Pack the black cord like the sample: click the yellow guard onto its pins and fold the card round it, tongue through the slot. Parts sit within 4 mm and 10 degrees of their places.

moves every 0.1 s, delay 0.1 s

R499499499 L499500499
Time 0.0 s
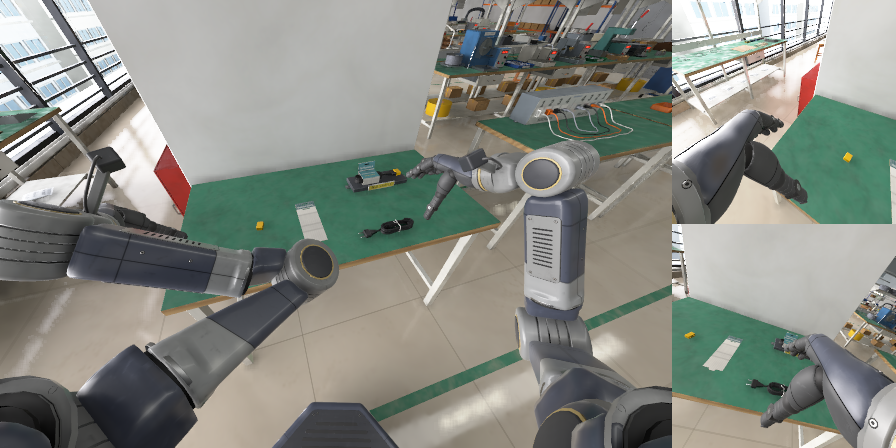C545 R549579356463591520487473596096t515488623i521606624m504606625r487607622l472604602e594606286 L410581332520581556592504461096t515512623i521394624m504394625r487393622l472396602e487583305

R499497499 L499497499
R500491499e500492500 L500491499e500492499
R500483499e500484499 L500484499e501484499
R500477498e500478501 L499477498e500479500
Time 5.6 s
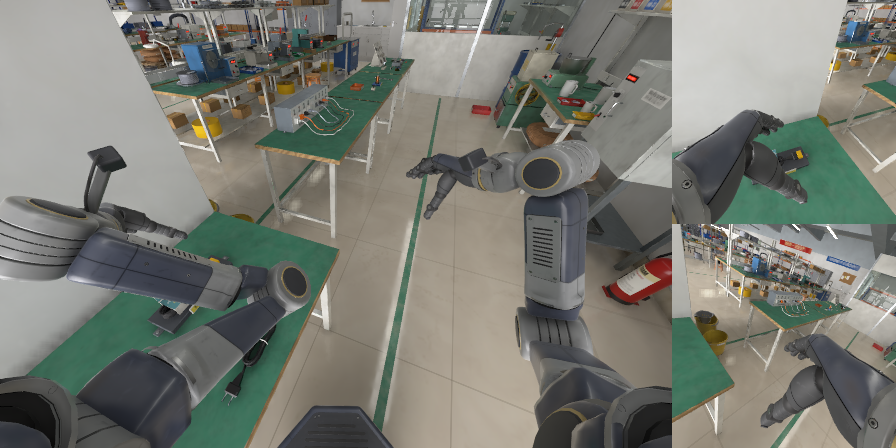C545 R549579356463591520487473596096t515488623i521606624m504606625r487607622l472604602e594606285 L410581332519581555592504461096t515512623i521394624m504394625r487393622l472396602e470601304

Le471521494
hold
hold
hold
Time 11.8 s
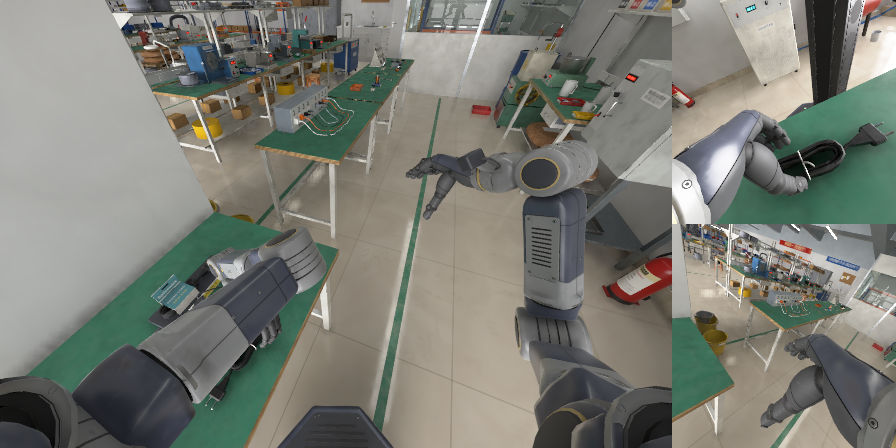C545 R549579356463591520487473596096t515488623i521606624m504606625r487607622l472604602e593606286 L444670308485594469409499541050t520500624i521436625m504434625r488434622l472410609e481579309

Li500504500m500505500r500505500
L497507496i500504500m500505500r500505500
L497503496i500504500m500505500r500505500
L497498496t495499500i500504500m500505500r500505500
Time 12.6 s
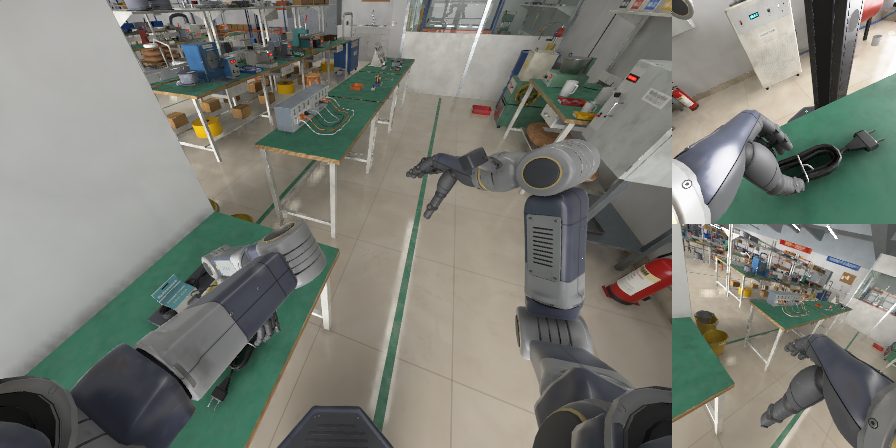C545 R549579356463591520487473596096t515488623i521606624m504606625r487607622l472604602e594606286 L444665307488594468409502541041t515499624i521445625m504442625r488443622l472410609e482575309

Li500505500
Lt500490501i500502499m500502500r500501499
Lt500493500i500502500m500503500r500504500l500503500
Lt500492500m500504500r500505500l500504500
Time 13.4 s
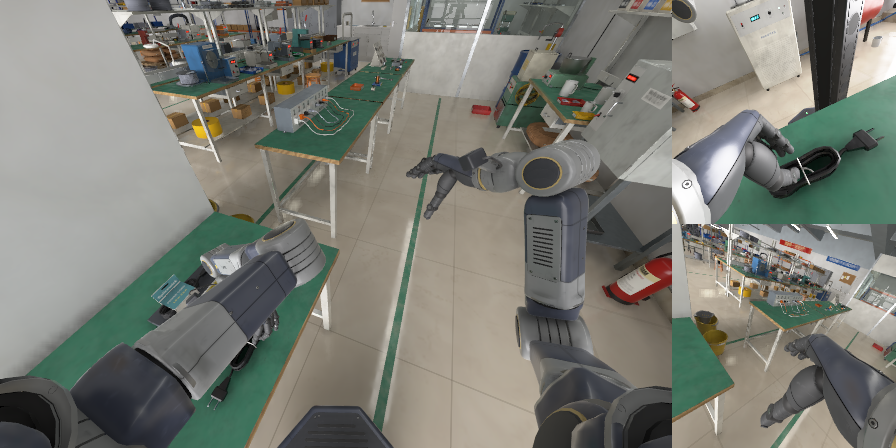C545 R549579356463591520487473596096t515488623i521606624m504606625r487607622l472604602e594606286 L444665307488594468409502541018t515482625i521450626m504448625r488449622l472418609e481575310

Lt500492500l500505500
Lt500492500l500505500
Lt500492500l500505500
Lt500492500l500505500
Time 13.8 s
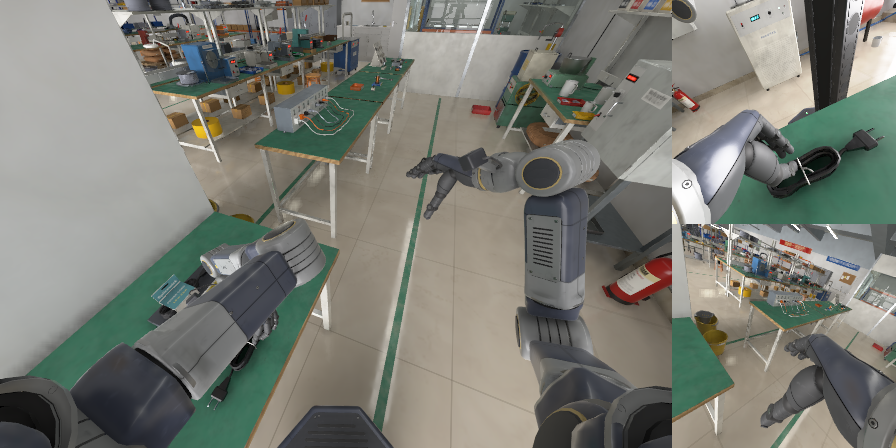C545 R549579356463591520487473596096t515488623i521606624m504606625r487607622l472604602e594606286 L444665307488594468409502541006t515471625i521450626m504449625r488449622l472425609e481575310

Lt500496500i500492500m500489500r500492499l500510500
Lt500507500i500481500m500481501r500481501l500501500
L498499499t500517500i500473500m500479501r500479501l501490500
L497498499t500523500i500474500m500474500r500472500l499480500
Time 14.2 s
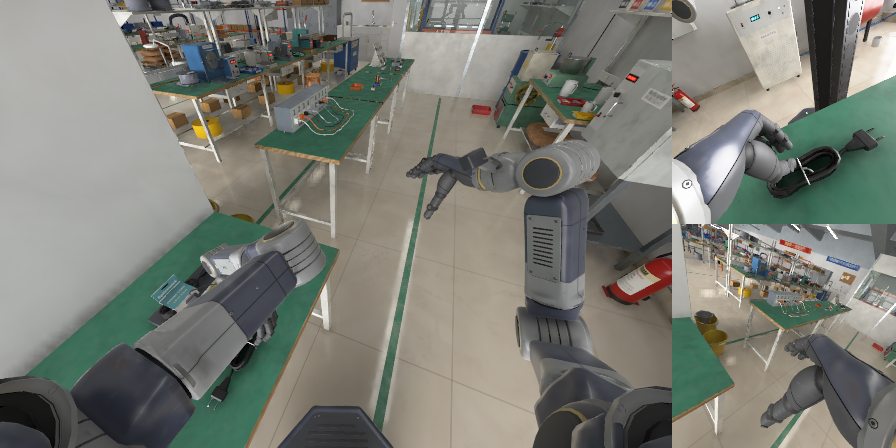C545 R549579356463591520487473596096t515488623i521606624m504606625r487607622l472604602e594606286 L444665307488594468409502541029t515476625i521432626m504432626r488432623l472426609e481575310

L497498499t500525499i500473499m500473499r500478500l500478497
L496497499t500520499i500480499m500479499r500478499l500484496
L495496499
L494496500i500496500
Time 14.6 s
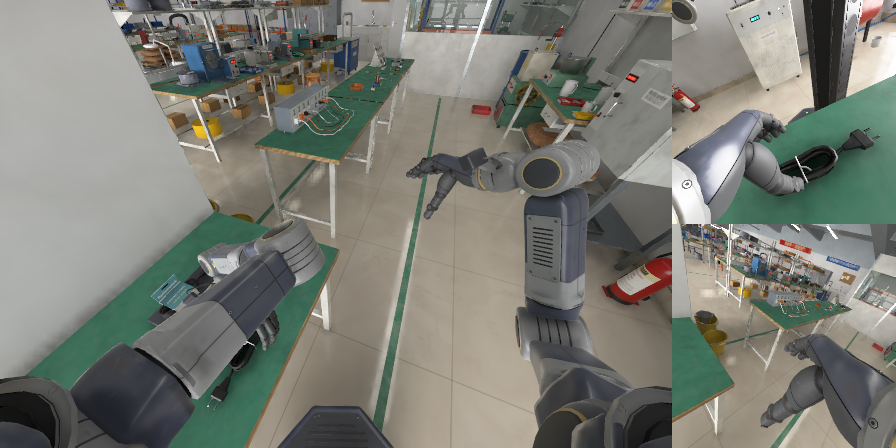C545 R549579356463591520487473596096t515488623i521606624m504606625r487607622l472604602e594606285 L443663307488594468409502541083t515502624i521404625m504404625r488404622l472403606e481575310

L493496500t500501500
L493495499
L493495499
L493495499e495496503
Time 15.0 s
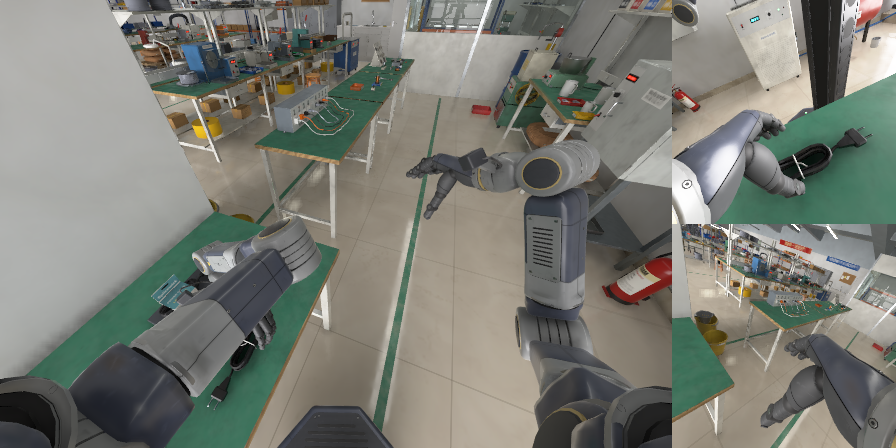C545 R549579356463591520487473596096t515488623i521606624m504606625r487607622l472604602e594606285 L439661307488594468409502541085t515503624i521403625m504403625r488402622l472403606e479574311

L494496499
L496497499
L497498500
L498498500
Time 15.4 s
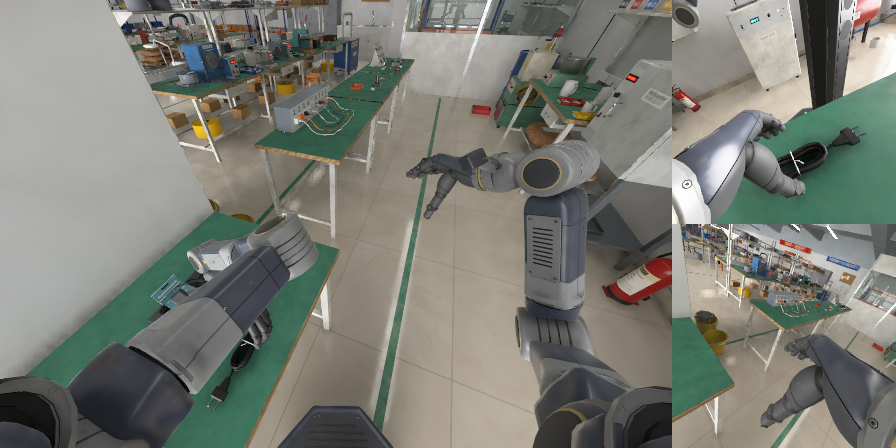C545 R549579356463591520487473596096t515488623i521606624m504606625r487607622l472604602e594606285 L438660307488594468409502541085t515503624i521403625m504403625r488402622l472403606e478573312

hold
L499499499
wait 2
L498509497t500494500i500505500m500504500r500504500l500501501
L498518495m500505500r500505500l500502501
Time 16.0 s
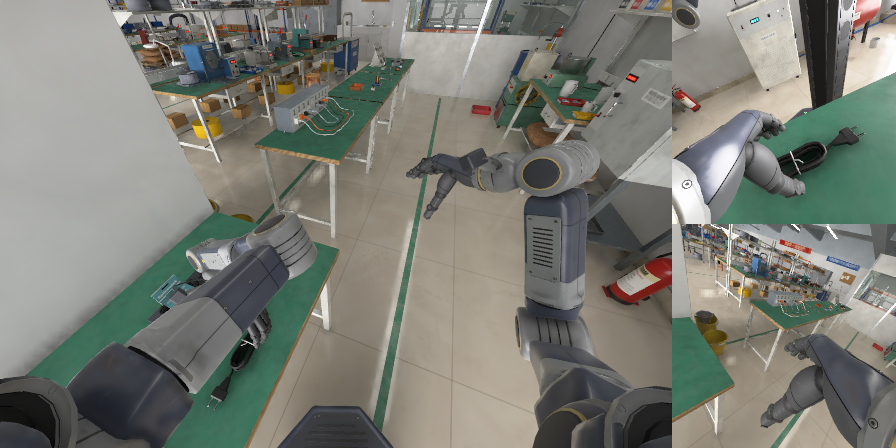C545 R549579356463591520487473596096t515488623i521606624m504606625r487607622l472604602e594606285 L437661307488594468409502541082t515502624i521405625m504404625r488403622l472403606e477574312

L498522494t500494500i500505500m500505500r500505500l501503502
L498522495t500494500i500505500m500505500r500505500l500505502
L498519496t500494500i500505500m500505500r500505500l500503501
L498514497t500494500i500505500m500505500r500505500l500507502e494507500
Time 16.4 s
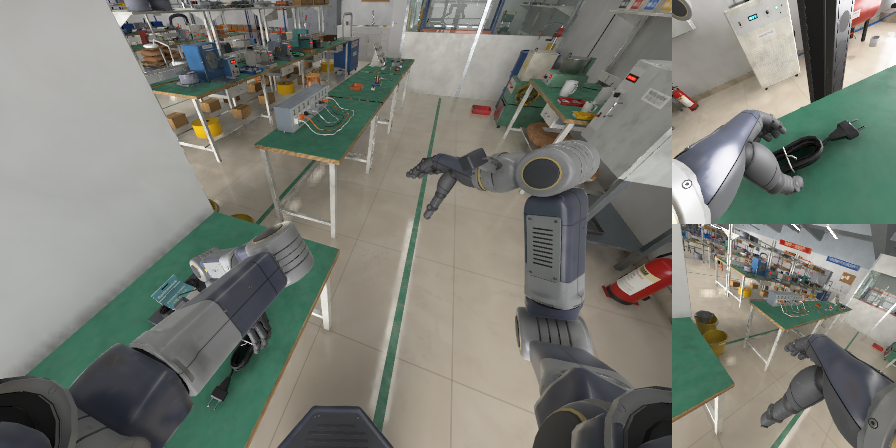C545 R549579356463591520487473596096t515488623i521606624m504606625r487607622l472604602e594606285 L437670305488594468409502541069t515494624i521411625m504410625r488410622l472407608e475581311

L499508498t500495500i500505500m500505500r500505500l500508501e495503501
Lt500495500i500505500m500505500r500505500
Lt500496500i500505500m500505500r500505500l500504500
Lt500496500i500505500m500505500r500505500l500504500
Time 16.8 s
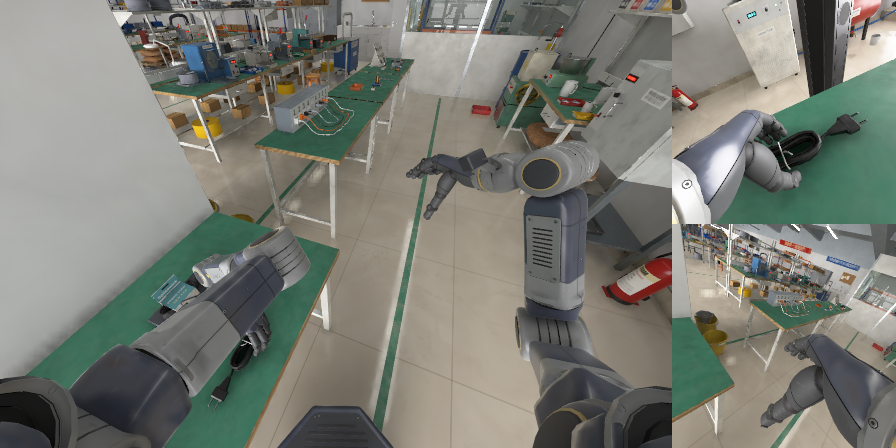C545 R549579356463591520487473596096t515488623i521606624m504606625r487607622l472604602e594606285 L437673305488594468409502541056t515488624i521417625m504417625r488416622l472416609e474582311

Lt500501500i501500500m500505500r500505500l500505500
Li500499500m500505500r500505500l500504500
Lt500494500i500503500m499500500r500504500
Lt500485499i500507500m500500499
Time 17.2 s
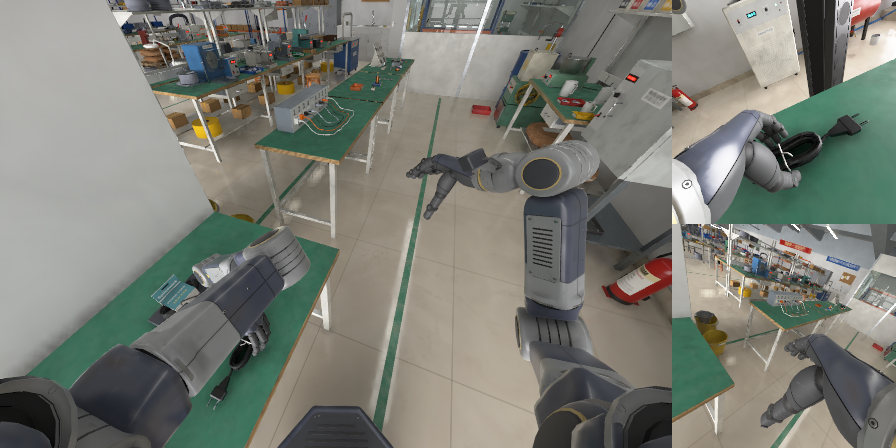C545 R549579356463591520487473596096t515488623i521606624m504606625r487607622l472604602e594606285 L437673305488594468409502541055t515489624i521418625m504421625r488422622l472421609e474581311

Lt501480497i500510499m500502499
Lr500503499
L500499499i499511499m500506500l500502500
Lt500483498
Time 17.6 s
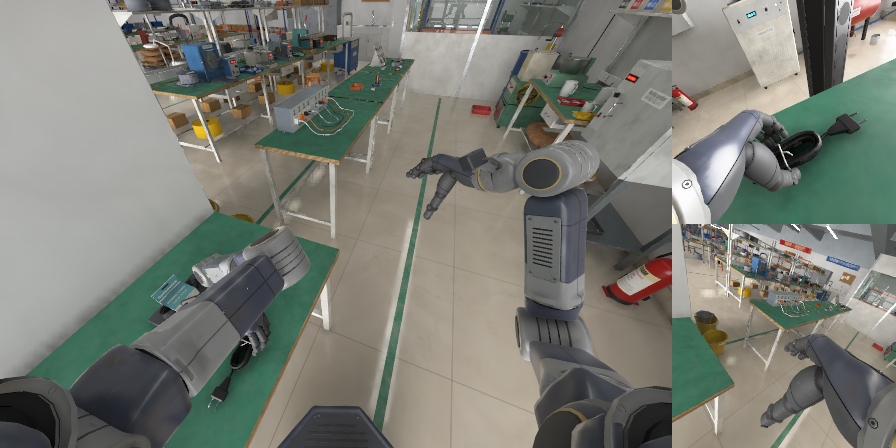C545 R549579356463591520487473596096t515488623i521606624m504606625r487607622l472604602e594606285 L437673305488594468409502541051t516486624i521419625m504420625r488422621l472422609e474581311

L499498499r500503500
L499497499i500510499
L500494499
L500490499
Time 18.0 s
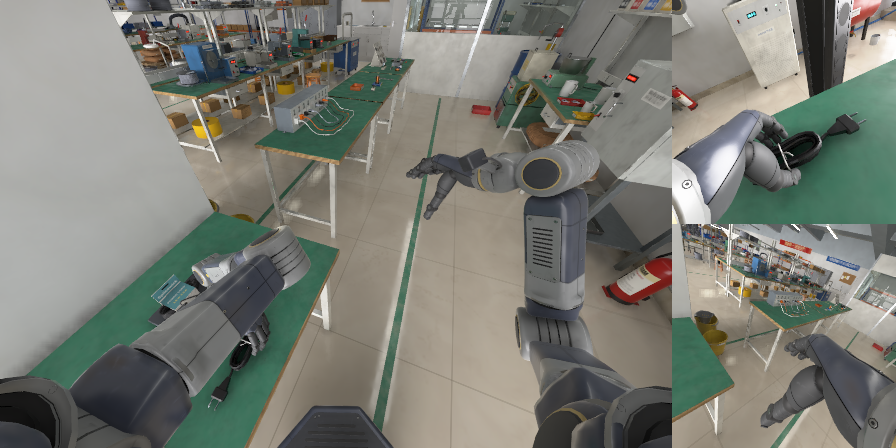C545 R549579356463591520487473596096t515488623i521606624m504606625r487607622l472604602e594606285 L436672305488594468409502541051t516487624i521420626m504421626r487422622l472423609e475581311

L500484499t499481497m501504499
L500481499
L500487499
hold
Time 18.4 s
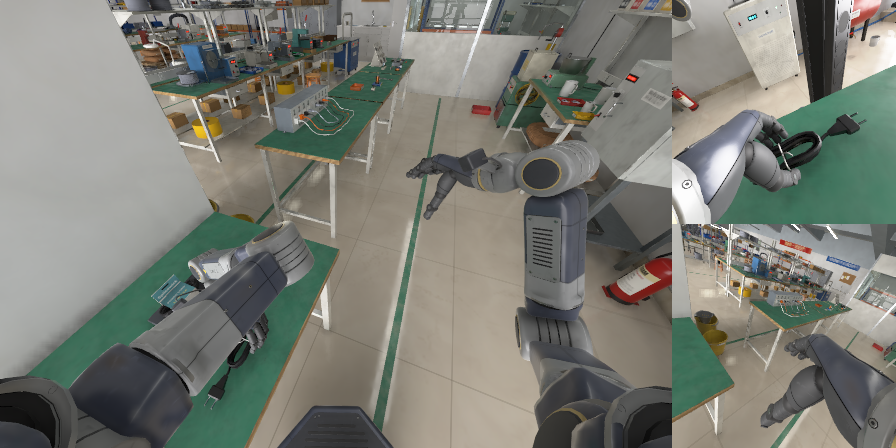C545 R549579356463591520487473596096t515488623i521606624m504606625r487607622l472604602e594606285 L437665305488594468409502541051t515487624i521420626m504421625r487422622l472423609e477577311

hold
hold
hold
L500491500500498500500
L501484503500495500500e497487504
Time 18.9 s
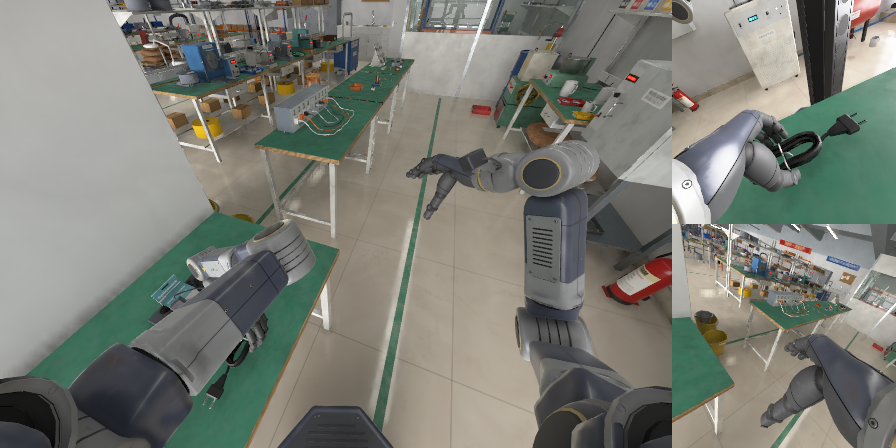C545 R549579356463591520487473596096t515488623i521606624m504606625r487607622l472604602e594606285 L437664305489594468408502540051t515486624i521420626m504421625r487422622l472423609e477576311

L503484512500486500500
L505487519500477500500
L506489524500472500500
L506489525500470500500
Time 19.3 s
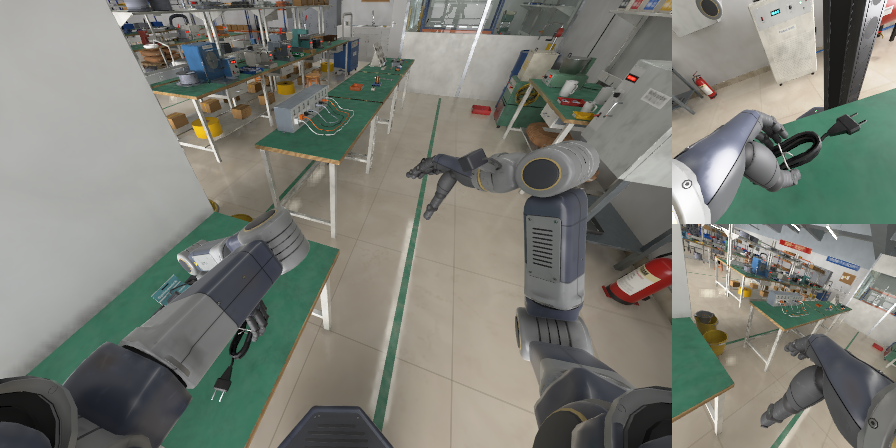C545 R549579356463591520487473596096t515488623i521606624m504606625r487607622l472604602e594606285 L439658312498594466401502510051t515486624i521420626m504421625r487422622l472423609e472570315

L507489524500470500500e486482506
L507490524500470500500e488482505
L507490524500470500500e494482502
L508489524501470500500e497483501
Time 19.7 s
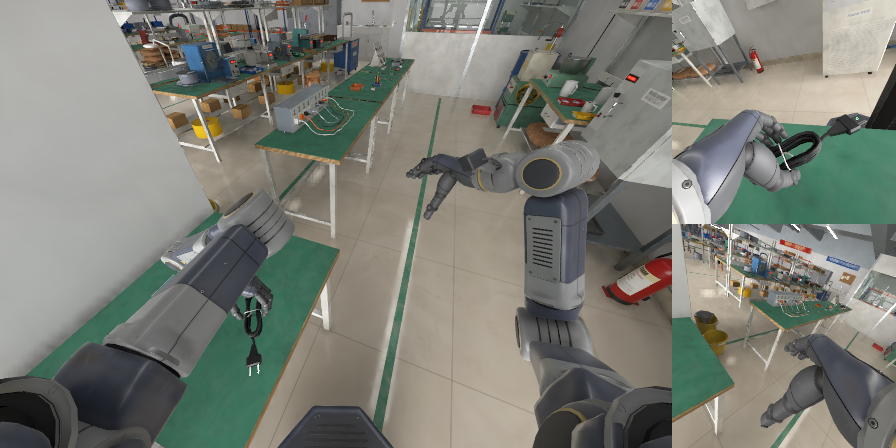C545 R549579356463591520487473596096t515488623i521606624m504606625r487607622l472604602e595605286 L443653322512594467404502470051t515486624i521420626m504421625r487422622l472423609e467562317

L508489523501470500500e499482500
L507490523500470500500
L507490523500470501500e515490495
L508490523500470501500e519491493
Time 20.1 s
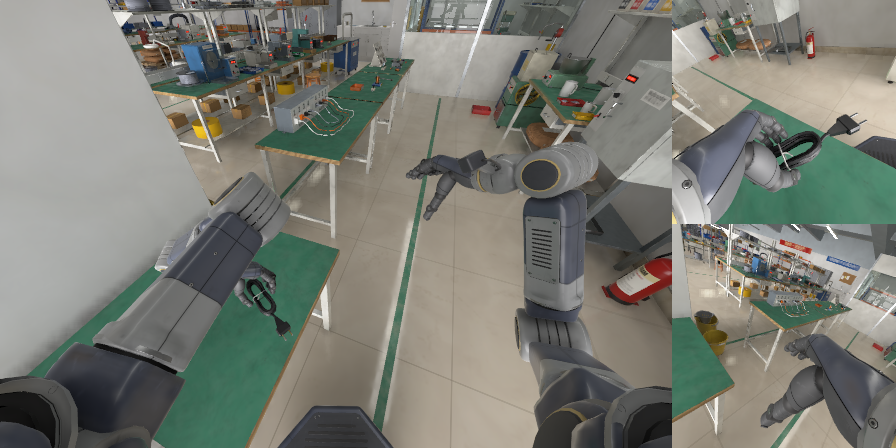C545 R549580356463591520487473596096t515488623i521606624m504606625r487607622l472604602e594606285 L447649335526594478432502427051t515486624i521420626m504421625r487422622l472423609e470556316

L508489523500470500500e523492491
L508489522500472500500e523493490
L506492516501478500500e519493491
L504495510501485500500e511493494
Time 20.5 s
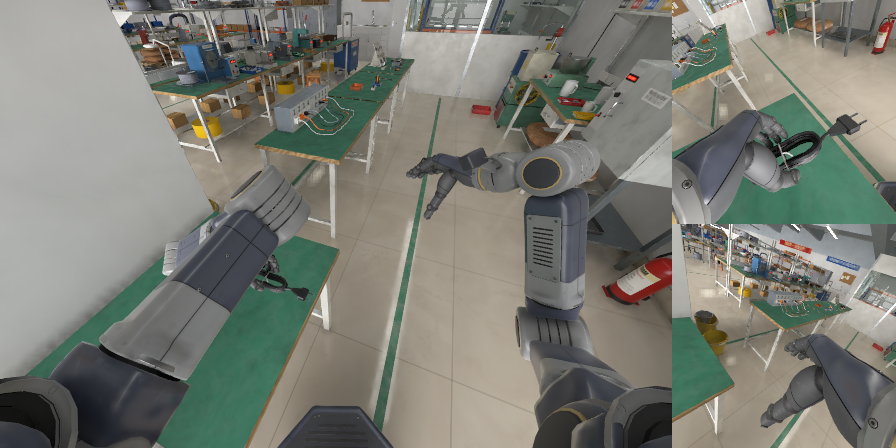C545 R549579356463591520487473596096t515488623i521606624m504606625r487607622l472604602e594606285 L450645344532594489463502407051t515486624i521420626m504421625r487422622l472423609e479552312

L501497505500492500500
L500499501
hold
hold
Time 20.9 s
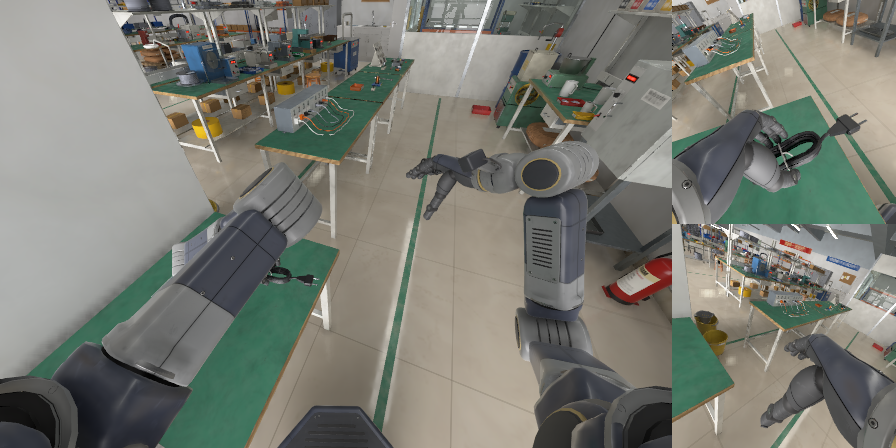C545 R549580356463591520487473596096t515488623i521606624m504606625r487607622l472604602e594606285 L451645346533594492473502404051t515486624i521420626m504421625r487422622l472423609e481551311

hold
Le512518496
Le523536491
Le523542488
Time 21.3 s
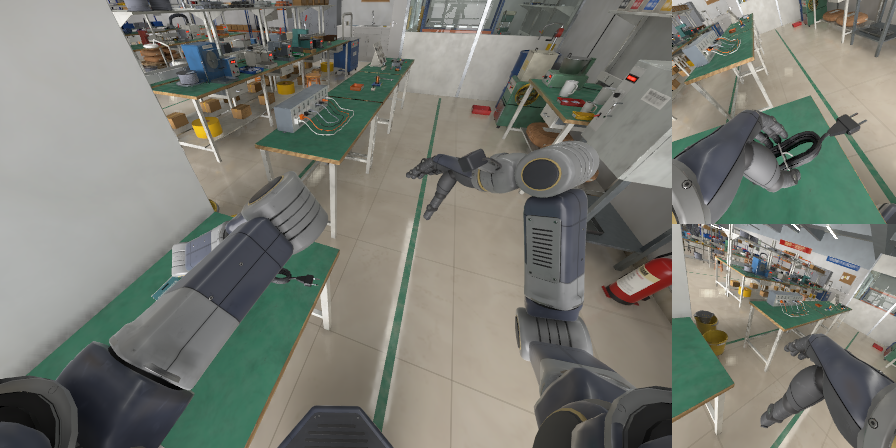C545 R549579356463591520487473596096t515488623i521606624m504606625r487607622l472604602e594606285 L451645346533594492473502404051t515486624i521420626m504421625r487422622l472423609e486558309

Le519545486
Le515548484
Le510547483
L498499499e506545482
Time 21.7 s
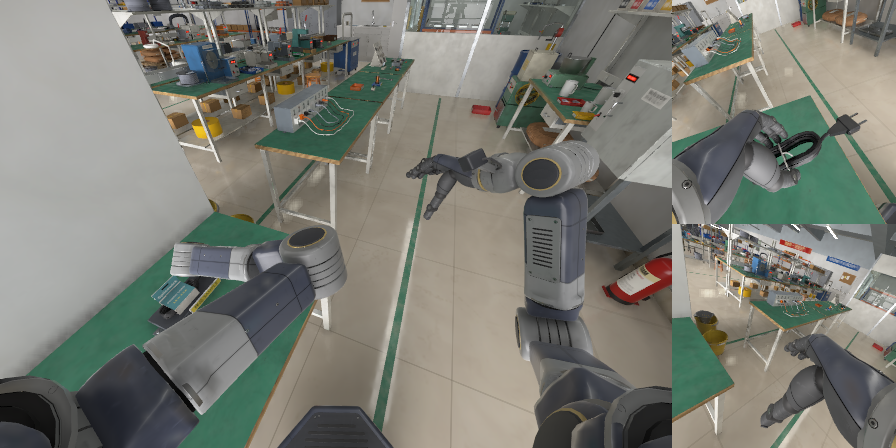C545 R549579356463591520487473596096t515488623i521606624m504606625r487607622l472604602e594606285 L451644346533594492473502404051t515486624i521420626m504421625r487422622l472423609e492578302

Le501545481
L499500499501500500500e498545479
Lt498482497r501503499l499501500e494543478
Le489542478
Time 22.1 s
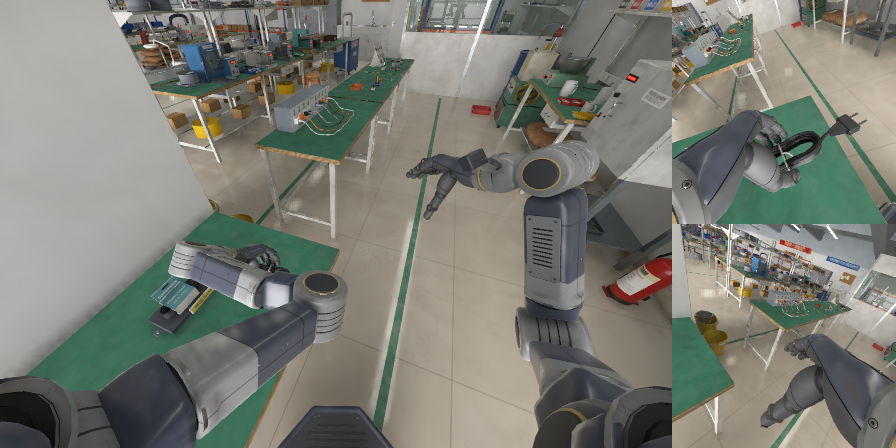C545 R549579356463591520487473596096t515488623i521606624m504606625r487607622l472604602e594606285 L451645346533594493473502404051t515487624i521420626m504421625r488422622l472423609e492598293

Le486539479
Le482537479
L499499500e479535478
Le476532479
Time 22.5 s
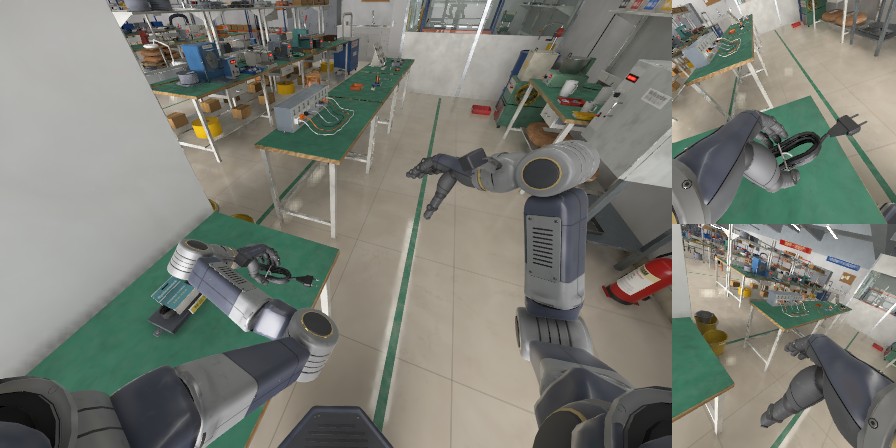C545 R549579356463591520487473596096t515488623i521606624m504606625r487607622l472604602e594606285 L451644346533594493473502404051t514487624i521420626m504421625r488422621l471423609e484614283

Le474529479
Le472525480
Lt500482497m500504499r500502500l501502500e472522482
Le471519483
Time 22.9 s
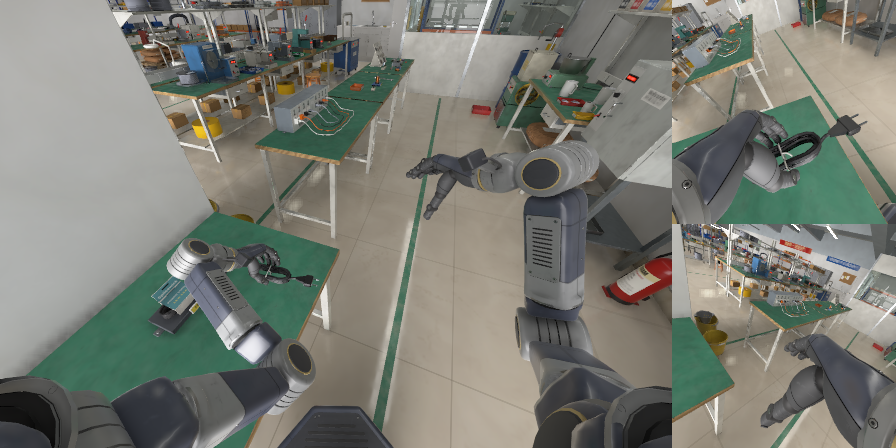C545 R549579356463591520487473596096t515488623i521606624m504606625r487607622l472604602e594606285 L451644346533594492473502404051t515487624i521420626m504421625r488422621l472423609e472625274

Le472516485
L499499499e473512487
Le475510488
Le480507491
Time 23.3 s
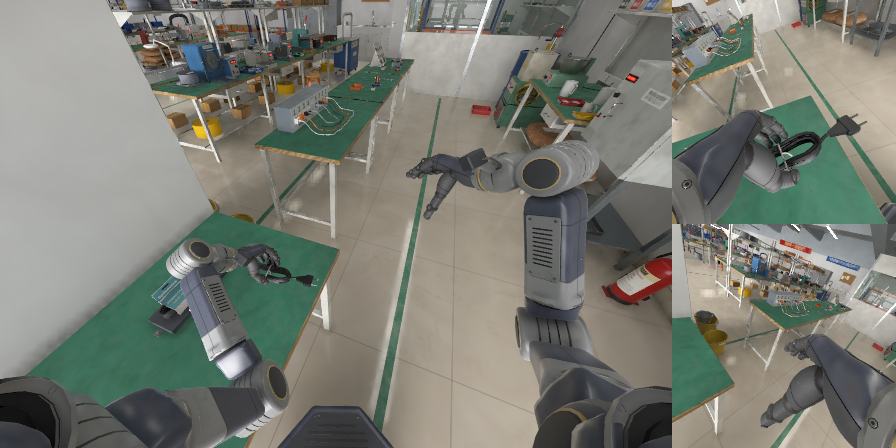C545 R549579356463591520487473596096t515488623i521606624m504606625r487607622l472604602e594606285 L451644346533594493473502404051t515487624i521420626m504421625r488422622l472423609e461632268

hold
hold
hold
L500499499 B500500502
B500502507
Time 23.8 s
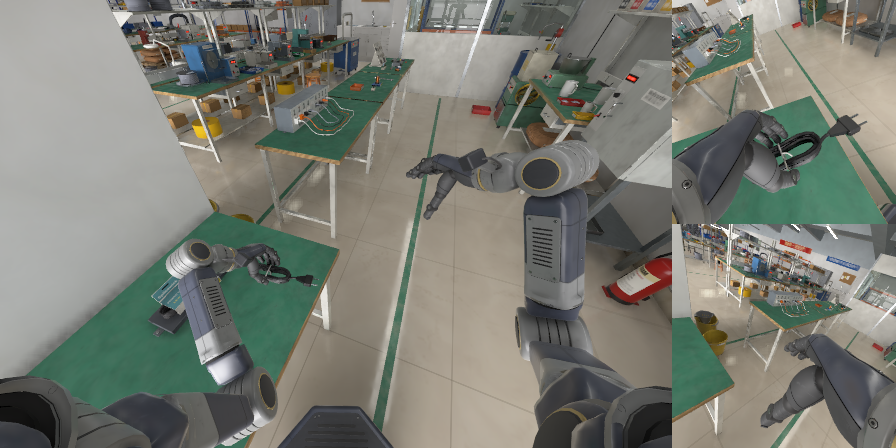C545 R549579356463591520487473596096t515488623i521606624m504606625r487607622l472604602e594606286 L451644346533594493473502404051t515487624i521420626m504421625r488422622l472423609e458632267

Lt501482497r500503500l499501500 B500504513
B499506520
B499507527
B499509534
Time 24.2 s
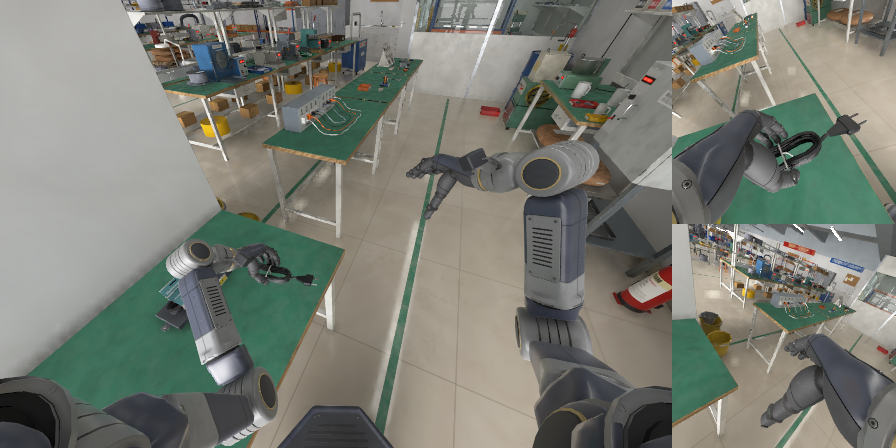C545 R549579356463591520487473596096t515488623i521606624m504606625r487607622l472604602e593606286 L451644346533594493473502404051t515486624i521420626m504421625r488422622l471423609e457632266

B499510540
B499512545
B499513551
B499515556
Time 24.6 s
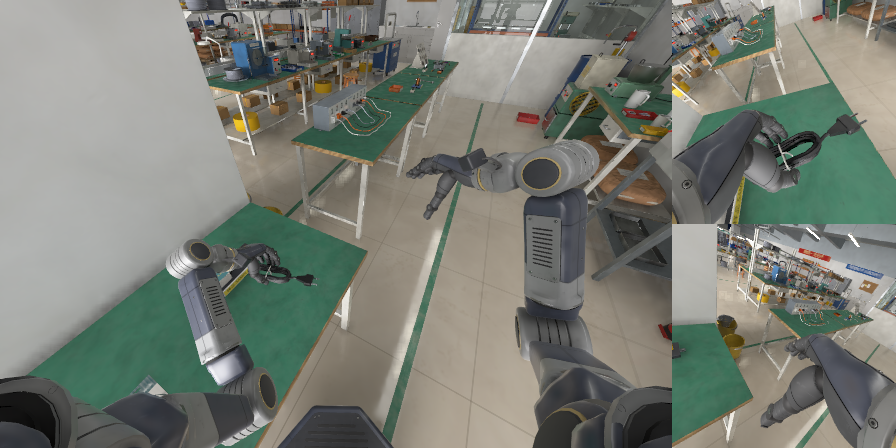C545 R549579356463591520487473596096t515488623i521606624m504606625r487607622l472604602e594606285 L451644346533594493473502404051t515486624i521420626m504421625r488422622l471423609e458632266

B498516561
B498518565
B498518570
B497519573
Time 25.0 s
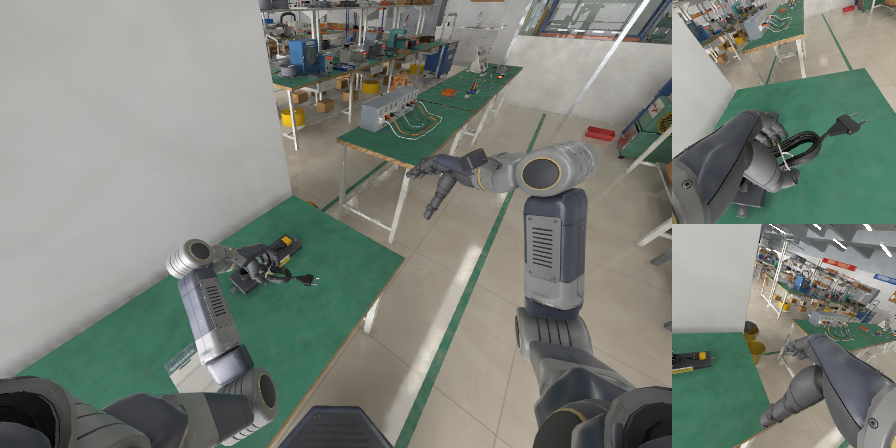C545 R549579356463591520487473596096t515488623i521606624m504606625r487607622l472604602e591606288 L451644346533594493473502404051t515486624i521420626m504421625r488422622l471423609e456632265

Ll501501500 B497520576
B497521579
B497521581
B497522582
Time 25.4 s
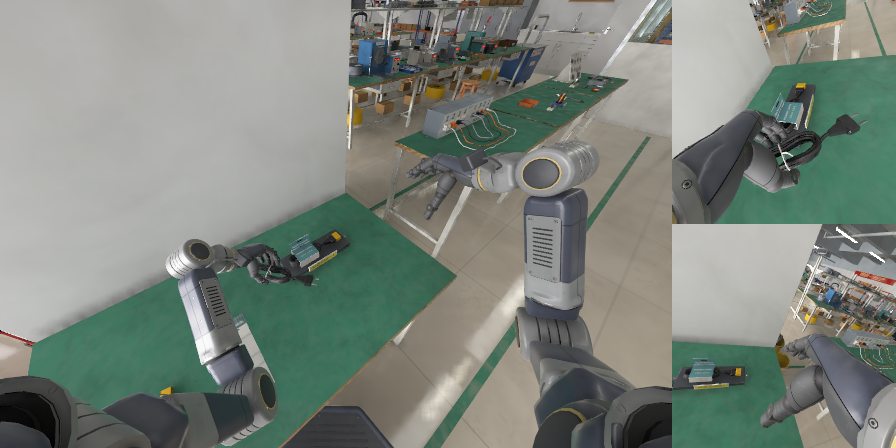C545 R549579356463591520487473596096t515488623i521606624m504606625r487607622l472604602e591606288 L451644346533594493473502404051t515486624i521420626m504421625r488422622l472423609e455632265

B497522583
B497522584
B497522584
B497522583
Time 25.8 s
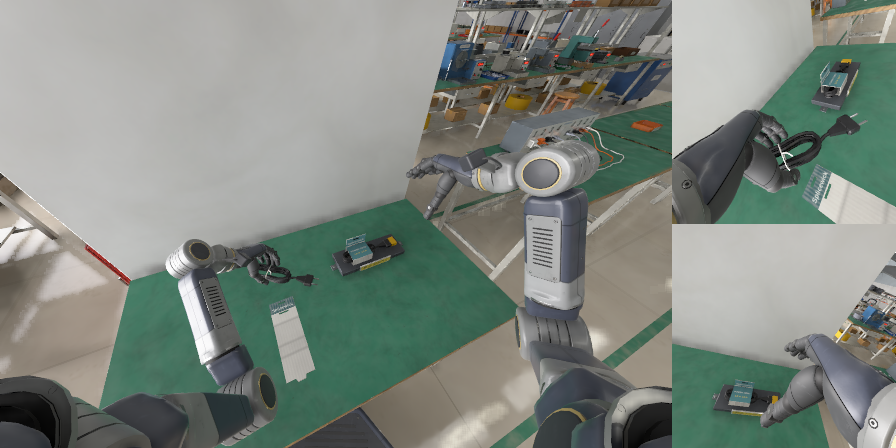C545 R549579356463591520487473596096t515488623i521606624m504606625r487607622l472604602e591606288 L451644346533594493473502404051t515486624i521420626m504421625r488422622l472423609e456632265

B497521582
B497521580
B498520578
B498520575
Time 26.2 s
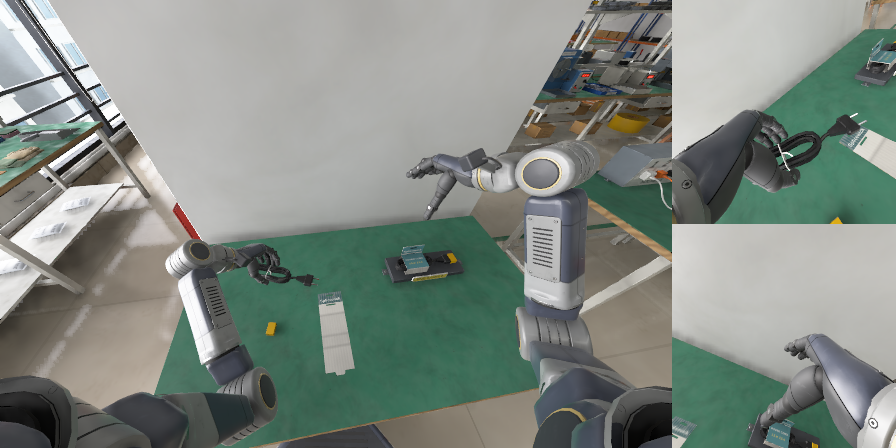C545 R549579356463591520487473596096t515488623i521606624m504606625r487607622l472604602e595606285 L451644346533594493473502404051t515486624i521420626m504421625r488422622l472423609e458632266

B498519572
B497518568
B498517564
B498516559
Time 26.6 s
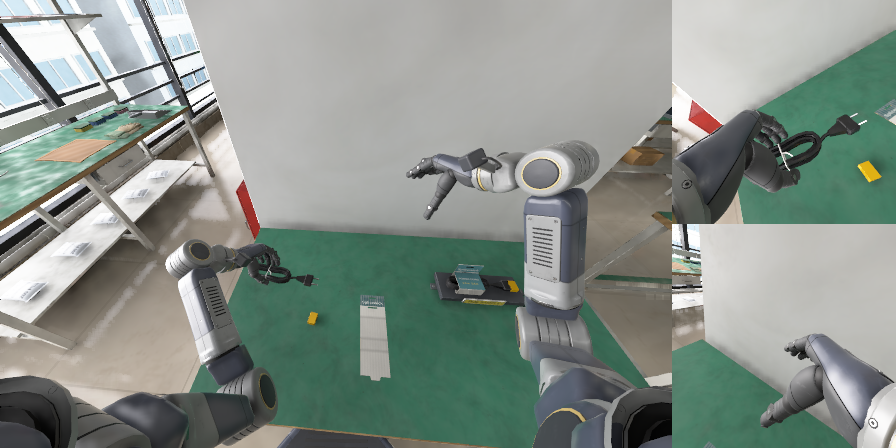C545 R549579356463591520487474596096t515488623i521606624m504606625r487607622l472604602e592606287 L451645346533594493473502404051t515486624i521420626m504421625r488422622l472423609e456632265

B498514554
B499512549
B499511543
B499510536
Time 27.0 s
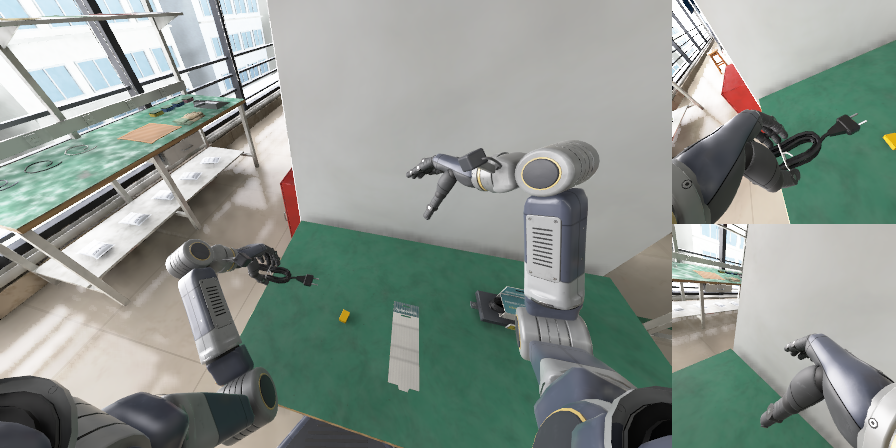C545 R549579356463591520487473596096t515488623i521606624m504606625r487607622l472604602e593606287 L451644346534594493473502404051t515486624i521420626m504421625r488422622l472423609e457632266

B499508530
B500506524
B500505518
B500503511
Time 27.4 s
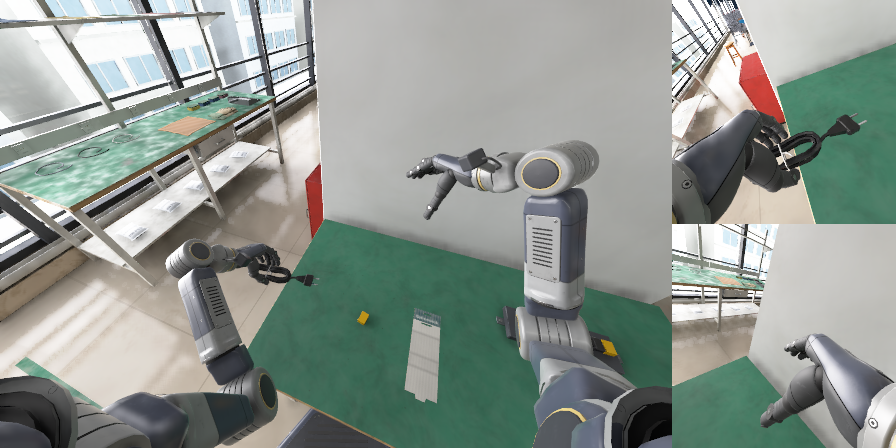C545 R549579356463591520487473596096t515488623i521606624m504606625r487607622l472604602e594606286 L451644346534594493473502404051t515486624i521420626m504421625r488422622l472423609e458632266

hold
hold
hold
R498506496500495499500t500508501i500492501m500492500r500492500l500494503
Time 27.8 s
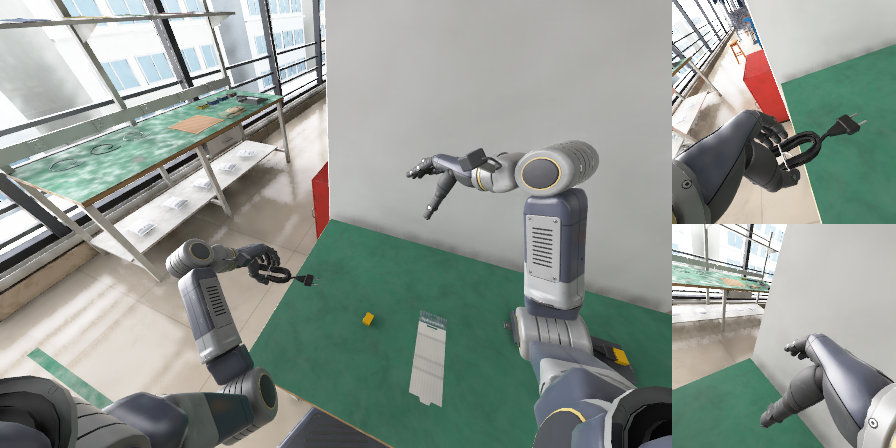C545 R549579356463591520487473596096t515488623i521606624m504606625r487607622l472604602e594606286 L451644346533594493473502404051t515486624i521420626m504421625r488422622l472423609e458632267

R495515494499489498500t500512501i500488501m500488500r500488500l500491505
R491527491498480497500t500513501i500488501m500488500r500488500
R488537487498473496500t500505500i500496500m500495500r500495500l501494503
R487542485498469496500m500499500r500496500l501497501
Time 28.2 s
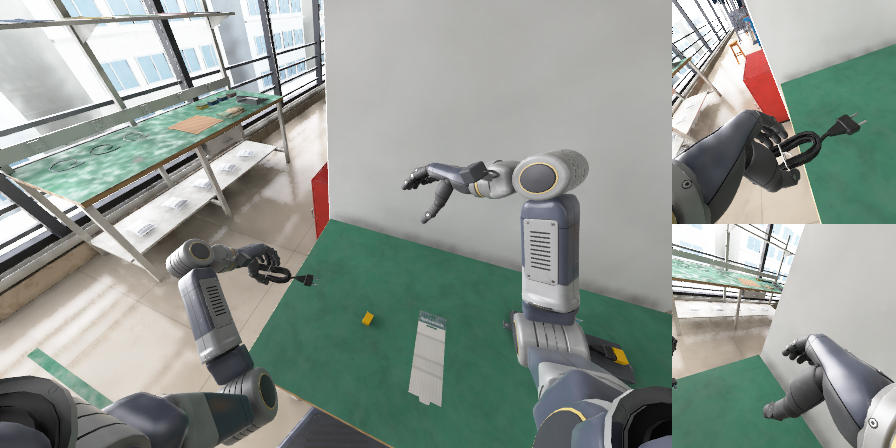C545 R546591352463593508460477589077t515501624i521592626m504594625r488594622l472595607e593611282 L451644346533594493473502404051t515486624i521420626m504421625r488422622l472423609e458632267

R486544484498468495500t500509500i500496500m500498500l500498501
R486544484499468494500t500502500i500498500m500497500
R485543484500468494500t500509500i500496500m500497500
R485544484501468495500t500497500i500501500m500499500
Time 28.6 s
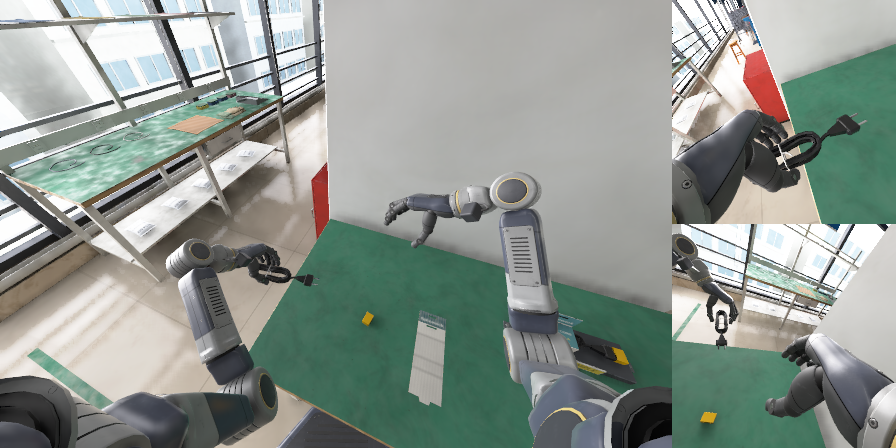C545 R541608346470595491426482565070t515505625i521590626m504591625r488591622l472593608e589615279 L451644346533594493473502404051t515486624i521420626m504421625r488422622l472423609e458632267

R485544484501468495500i500501500 Lt499482498l499501500
R485544483502468494500e495499505
R486543483503467494500
R486543483503468495500
